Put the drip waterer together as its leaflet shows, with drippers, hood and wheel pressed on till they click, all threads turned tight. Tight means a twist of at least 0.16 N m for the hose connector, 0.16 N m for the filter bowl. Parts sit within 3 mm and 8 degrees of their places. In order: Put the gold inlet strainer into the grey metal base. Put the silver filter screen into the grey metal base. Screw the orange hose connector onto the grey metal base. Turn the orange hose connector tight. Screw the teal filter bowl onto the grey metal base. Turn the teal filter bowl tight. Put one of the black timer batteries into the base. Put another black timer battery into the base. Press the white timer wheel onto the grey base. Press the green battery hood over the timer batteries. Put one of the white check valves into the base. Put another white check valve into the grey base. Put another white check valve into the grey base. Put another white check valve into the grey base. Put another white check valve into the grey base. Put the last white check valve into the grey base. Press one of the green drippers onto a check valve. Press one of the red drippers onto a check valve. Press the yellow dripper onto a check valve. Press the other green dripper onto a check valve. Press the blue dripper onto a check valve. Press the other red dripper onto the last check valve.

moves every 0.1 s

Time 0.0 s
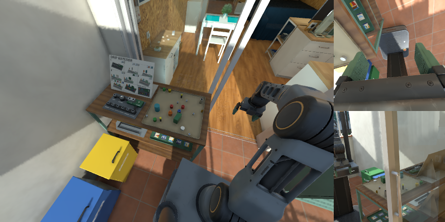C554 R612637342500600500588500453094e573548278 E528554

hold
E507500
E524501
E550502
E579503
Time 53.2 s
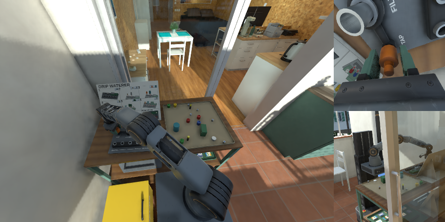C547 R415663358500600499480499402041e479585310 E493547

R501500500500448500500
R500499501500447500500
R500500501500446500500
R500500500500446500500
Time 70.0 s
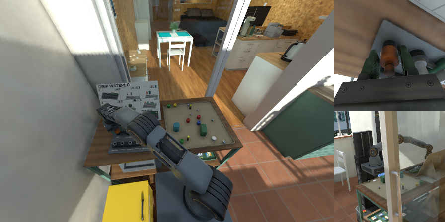C547 R415664358500600499569501573041e478586310 E493547

R500500500500446500500
R500499500500447500500
R500500500501447500500
R500500500501447500500
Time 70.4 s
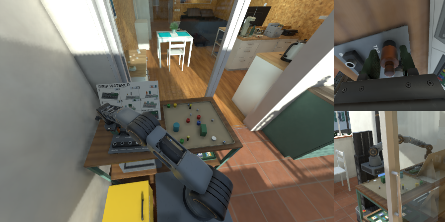C547 R415664358500600499505501600041e478586310 E493547

R500500500500447500500
R500500500500447500500
R500500500500446500500
R500500500500446500500
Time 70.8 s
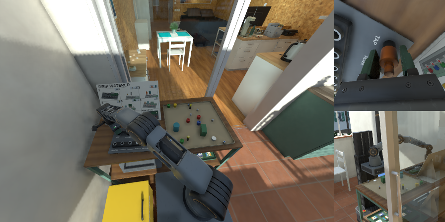C547 R415664358500600499424500566041e478586310 E493547

R500500500500446500500
R501500500500447500500
R501500500500454500500
R500500500500462500500
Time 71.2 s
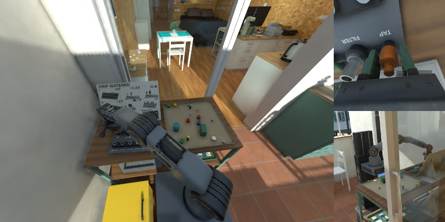C547 R415664358500600499400500502041e478586310 E493547

R500500500500478500500
R500500500
R500500500500499501500
hold
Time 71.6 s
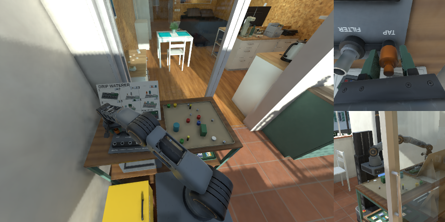C547 R415664358500600499403500475041e478586310 E493547

hold
R500499500500500500460
hold
hold
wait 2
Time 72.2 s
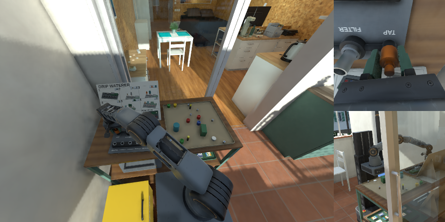C547 R415664358500600499403500475034e478586310 E493547

hold
R499500500500503500500
R499500500500516500500
R500500500500531500500
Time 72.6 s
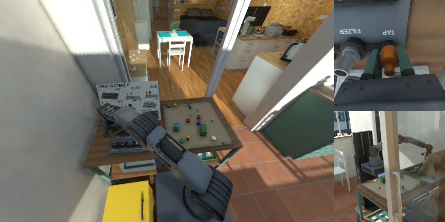C547 R415664358500600499401500485033e478586310 E493547

R500500500500543500500
R500500500500551500500
R500500500500554500500
R499500500500554500500
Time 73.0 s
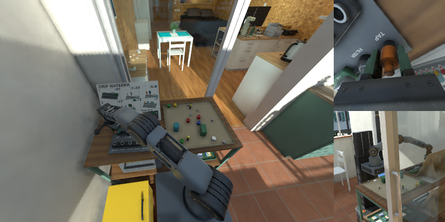C547 R415664358500600500416500554033e479586310 E493547

R499500500500554500500
R499500500499555500500
R500500500499555500500
R500500500499555500500
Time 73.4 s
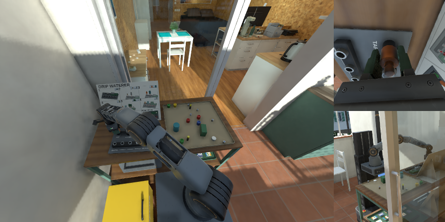C547 R415664359500600500482500598033e478586310 E493547

R499500500499554500500
R499500500499554500500
R499500500499555500500
R499500500499555500500
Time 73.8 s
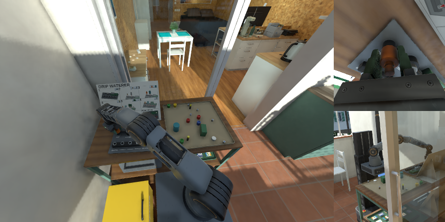C547 R415664359500600500551500586033e478586310 E493547

R499500500499554501500
R499500500500553501500
R499500500500554501500
R499500500499555501500
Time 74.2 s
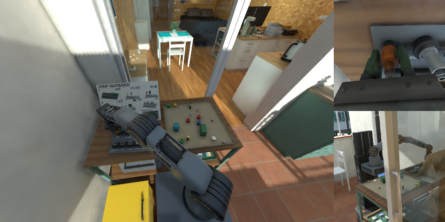C547 R415664358501600500598499522033e478586310 E493547

R499500500500554501500
R499500500500553501500
R499500500500547501500
R499500500500540501500
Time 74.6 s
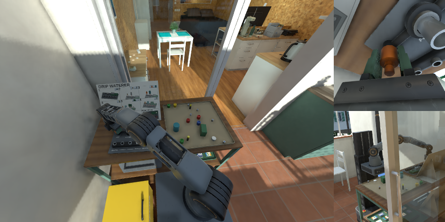C547 R415664358501600499580499439033e478586310 E493547

R499500500500534501500
R499500500500529501500
R499500500500526501500
R499500500500523501500
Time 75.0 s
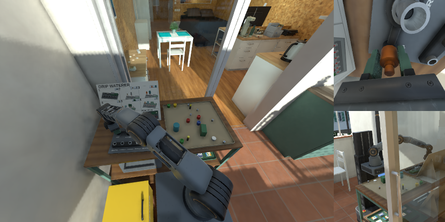C547 R415664358501600499545499411033e478586310 E493547

R499500500500515501500
R499500500500506500500
hold
hold
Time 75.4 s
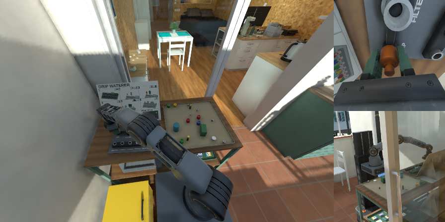C547 R415664358500600499533499406033e478586310 E493547

R499500500500501500524
hold
hold
hold
hold
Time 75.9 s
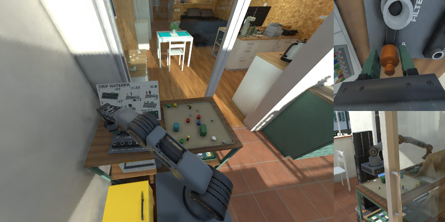C547 R415664358500600499532499405040e478586310 E493547

hold
hold
hold
R501498500
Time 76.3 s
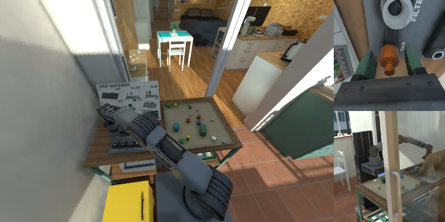C547 R415664358500600499532499405057e478587310 E493547

R501490500
R501478500500498500500
R506464500501493500500
R514456501501487500500
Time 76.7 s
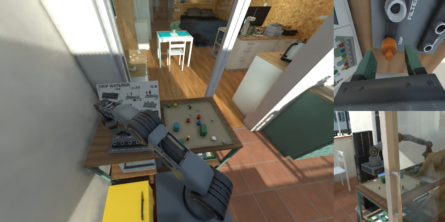C547 R417653358500600500539500408057e480581309 E493547

R531457502500481500500
R548464504499477500500
R560477504500476500500
R565491504500476500500
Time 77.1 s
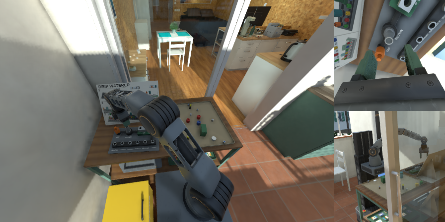C547 R437640360499600500567501426057e493562305 E493547

R566501505500475499500
R568506505500475499500
R567508505500475499500
R566509505500476499500
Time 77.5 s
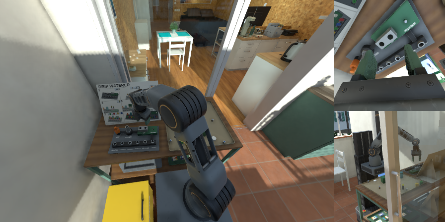C547 R463642361499600500588501452057e509551302 E493547

R566509505500476499500
R567509505500475499500
R567510505500475499500
R566510504500476499500
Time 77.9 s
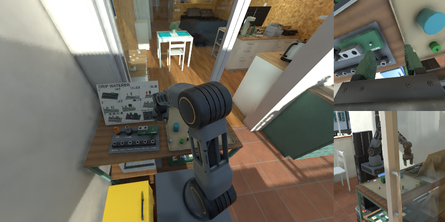C547 R495646363499600500600501491057e521546300 E493547

R558510504500479499500
R549510504500482499500
R537511503500486499500
R527510502500490499500
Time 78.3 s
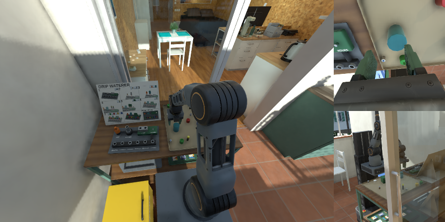C547 R514650364500600500599500516057e528545300 E493547

R517508501500494500500
R508506501500498500500
R503504501
hold
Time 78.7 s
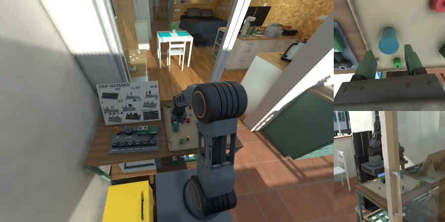C547 R517652364500600500598500519057e530546302 E493547

hold
hold
hold
R499505501
R499510502
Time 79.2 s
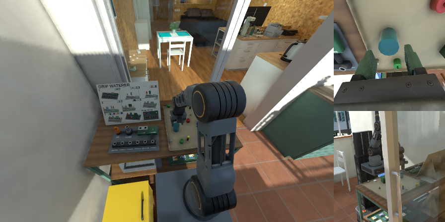C547 R517653365500600500598500519057e529546303 E493547

R499517502
R499521502
R499521501
R500517500
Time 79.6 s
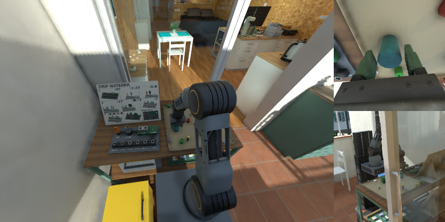C547 R517662365500600500598500519057e528549308 E493547

R500512499
R500507500
hold
hold
R500500500
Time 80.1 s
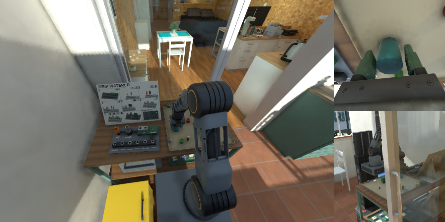C547 R517665365500600500598500519057e528551310 E493547

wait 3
R500500500500500500460
R500500500500500500460
R500500500500500500460
R500500500500500500460
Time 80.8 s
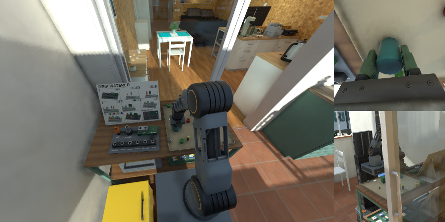C547 R517665365500600500598500519045e528551310 E493547

R500500500500500500460
R500500500500500500490
R498495500500499500490
R493487500500498500490
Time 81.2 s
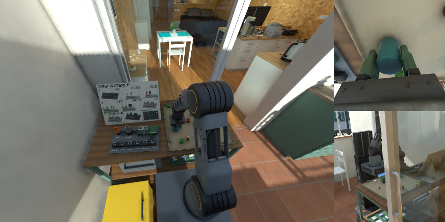C547 R516664365500600500598500520044e528551310 E493547

R481481499500495500500
R466480497500489500500
R452480496500485500500
R443480495500482500500
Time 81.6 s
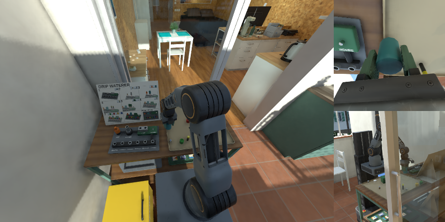C547 R503656364500600500594500534044e523548305 E493547

R438481495500480500500
R436483495499480501500
R436483495499480501500
R437483495500480501500
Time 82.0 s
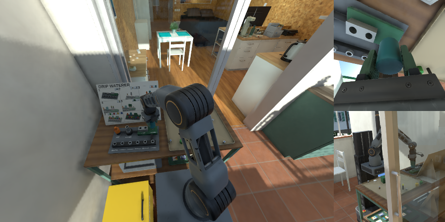C547 R476648362500600500580500560044e513550303 E493547

R436483495500480501500
R436485495500480500500
R440488495500481500500
R448493495500484501500
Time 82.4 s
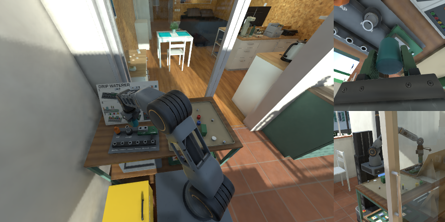C547 R446641360500600500556500583044e501556304 E493547

R459499497500487501500
R470505498500490500500
R481509499500494500500
R491508500
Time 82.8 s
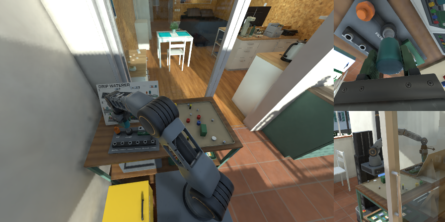C547 R434644360500600500545500589044e493563306 E493547

R497505500
hold
hold
R501500500
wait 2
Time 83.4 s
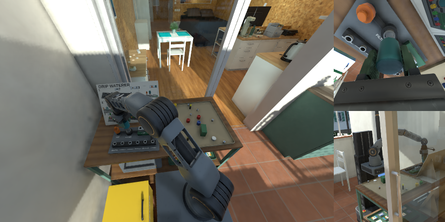C547 R434645359500600500546500589044e492564306 E493547

hold
R500502500
R500506500
R500511500499500501500
R500515500
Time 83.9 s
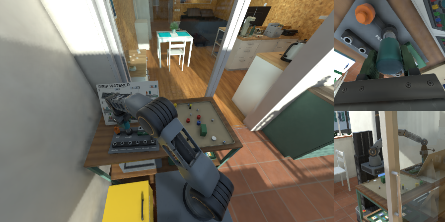C547 R434647359499600499546501589044e492565307 E493547

R500516500500500500500
R500514500
R500510500
R500505500
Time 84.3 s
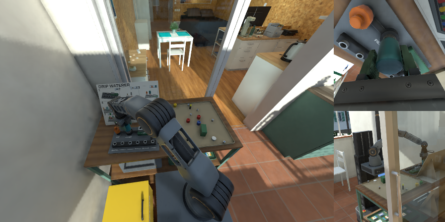C547 R434653359499600499546501589044e491567308 E493547

R500502500
hold
hold
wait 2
R503501499
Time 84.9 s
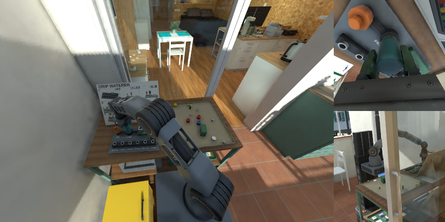C547 R434654359499600499546501589044e490567308 E493547

R505502498
R503502498502500502500
R500502500503500505500
R500503500503500506500
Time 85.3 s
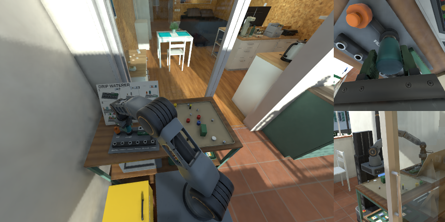C547 R435655359495600502546500589044e492565307 E493547

R502504500502500505500
R501504499502500503500
R500503500
R499503500
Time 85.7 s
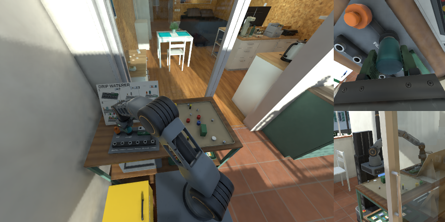C547 R435657359491600505546500589044e493564306 E493547

R499502501499500500500
R498500501499500499500
R498500501499500498500
R498500501499500497500
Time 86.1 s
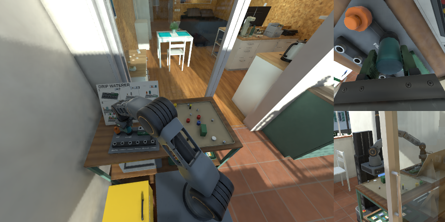C547 R434657359493600503546500589044e492565307 E493547

R499501500498500496500
R499501500498500495500
R500501500498500496500
hold
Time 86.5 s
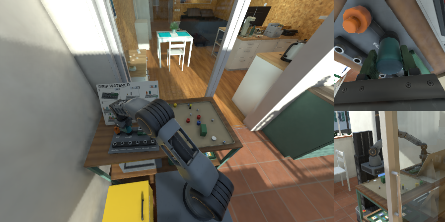C547 R434658359499600500546500589044e490568308 E493547

R500500500499500499500
hold
hold
hold
R500501500500502500500
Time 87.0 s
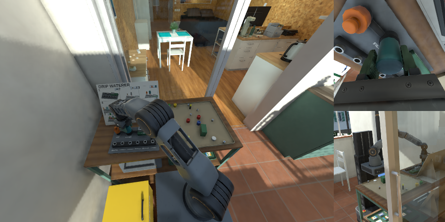C547 R434658359500600500546500589044e490569308 E493547

R500501500500515500500
R500500500500529500500
R500500500500540500500
R500500500500547500500
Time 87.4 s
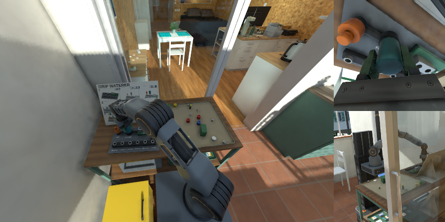C547 R434658359500600500576500565044e489569308 E493547

R500500500499550501500
R500500500499551501500
R500500500499550501500
R500500500499551501500
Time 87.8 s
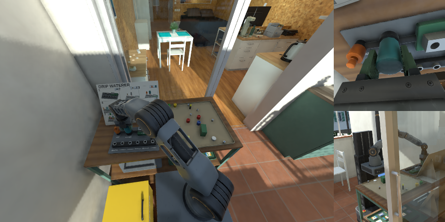C547 R434658359500600500600500496044e489569309 E493547

R500500500499551501500
R499500500499551502500
R499500500499551502500
R499500500499550502500
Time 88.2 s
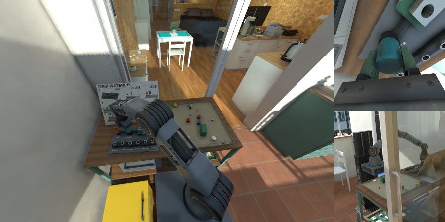C547 R433658359500600499576500435044e489569309 E493547

R500500500499550501500
R500500500500550501500
R500500500499550501500
R500500500499550501500
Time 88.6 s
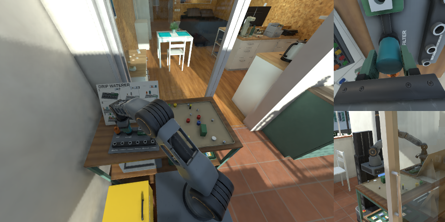C547 R433658359499600500510500401044e490569309 E493547

R500500500499545500500
R500500500499536500500
R500500500499521500500
hold
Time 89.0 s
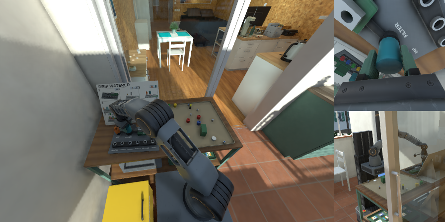C547 R433658360499600500452500412044e490569309 E493547

hold
hold
R500500500499500500510
R500500500499500500508
hold
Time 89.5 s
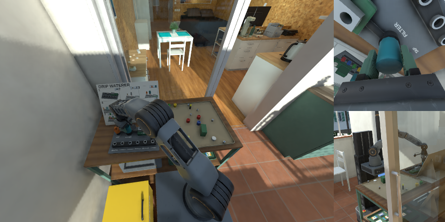C547 R433658360499600500450500414049e489569309 E493547

hold
R500500500500492500500
R500500500500477500500
R500500500500462500500
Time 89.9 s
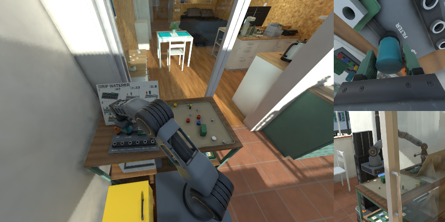C547 R433658360499600499464499407052e489569309 E493547

R500500500501452500500
R500500500501447500500
R500499500500446500500
R500500500500446500500
